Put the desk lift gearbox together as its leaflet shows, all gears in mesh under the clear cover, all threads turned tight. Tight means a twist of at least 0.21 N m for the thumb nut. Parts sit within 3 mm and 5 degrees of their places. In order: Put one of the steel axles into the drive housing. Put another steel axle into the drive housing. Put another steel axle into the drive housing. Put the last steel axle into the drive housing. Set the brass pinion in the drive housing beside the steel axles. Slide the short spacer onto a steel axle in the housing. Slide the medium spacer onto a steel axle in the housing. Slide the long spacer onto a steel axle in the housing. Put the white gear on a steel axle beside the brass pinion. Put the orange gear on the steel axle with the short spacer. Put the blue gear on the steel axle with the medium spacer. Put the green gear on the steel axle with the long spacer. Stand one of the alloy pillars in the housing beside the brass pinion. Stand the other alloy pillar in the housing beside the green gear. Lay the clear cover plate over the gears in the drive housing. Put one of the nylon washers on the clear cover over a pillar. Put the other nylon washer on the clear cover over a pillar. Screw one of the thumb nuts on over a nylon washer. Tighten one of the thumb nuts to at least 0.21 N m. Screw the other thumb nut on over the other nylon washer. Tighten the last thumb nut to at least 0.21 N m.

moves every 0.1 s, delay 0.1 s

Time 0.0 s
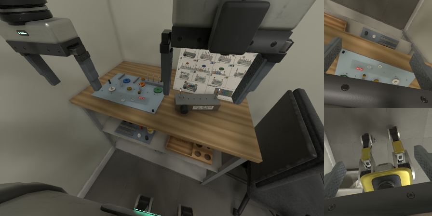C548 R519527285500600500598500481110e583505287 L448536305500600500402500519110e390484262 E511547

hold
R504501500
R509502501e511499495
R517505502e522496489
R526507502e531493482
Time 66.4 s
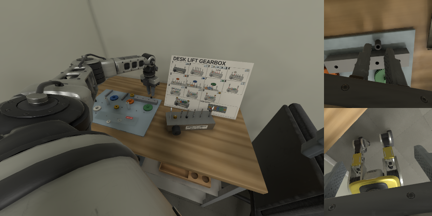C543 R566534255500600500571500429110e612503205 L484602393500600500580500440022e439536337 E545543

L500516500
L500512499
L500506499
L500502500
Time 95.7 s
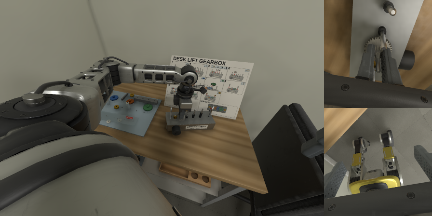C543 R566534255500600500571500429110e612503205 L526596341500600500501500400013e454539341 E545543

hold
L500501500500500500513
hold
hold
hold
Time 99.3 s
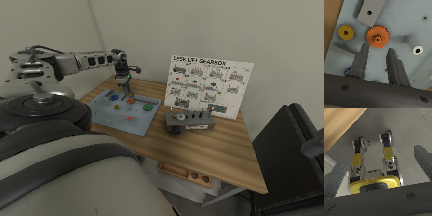C543 R566534255500600500571500429110e612503205 L449594385500600500497500400029e415527323 E545543

hold
L500508500
L500517500500499500500
L500524500
L500526500500499500500
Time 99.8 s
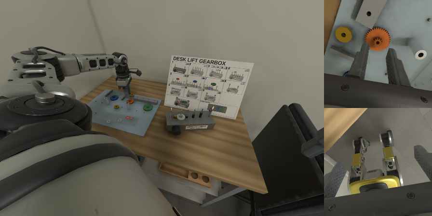C543 R566534255500600500571500429110e612503205 L449599385500600500498500400029e415528324 E545543

L500523500
L500517500
L500509500
hold
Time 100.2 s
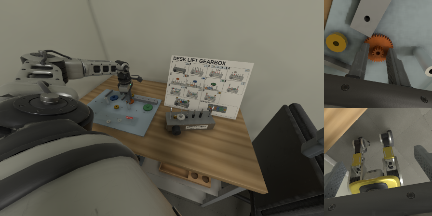C543 R566534255500600500571500429110e612503205 L449607385500600500498500400029e417529325 E545543

hold
L500500500500500500471
hold
hold
hold
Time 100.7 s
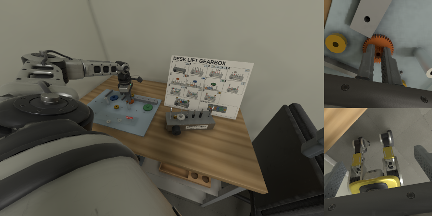C543 R566534255500600500571500429110e612503205 L449608385500600500498500400013e417530325 E545543

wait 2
L500491500
L500481500
L501471499
L504466498
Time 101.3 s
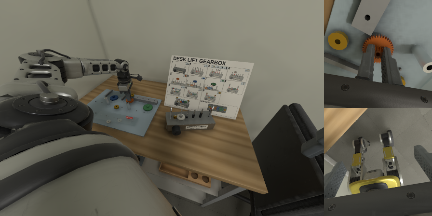C543 R566534255500600500571500429110e612503205 L449604385500600500498500400013e416529324 E545543

L508471496
L513479493
L524483488500499500500
L535483482
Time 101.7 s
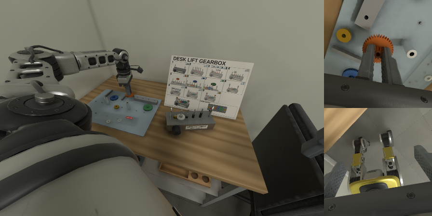C543 R566534255500600500571500429110e612503205 L453592383500600500498500400013e415527323 E545543

L543483478500499500500
L546483476
L547484475499498500500
L547485475
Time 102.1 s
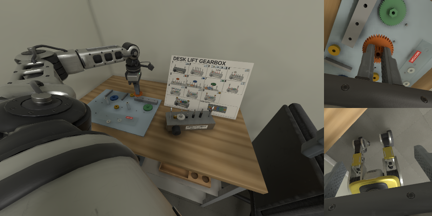C543 R566534255500600500571500429110e612503205 L470584375499600501500501400013e417528325 E545543

L547485475500499499500
L547486475500499499500
L548487475e529504517
L548489475499499500500
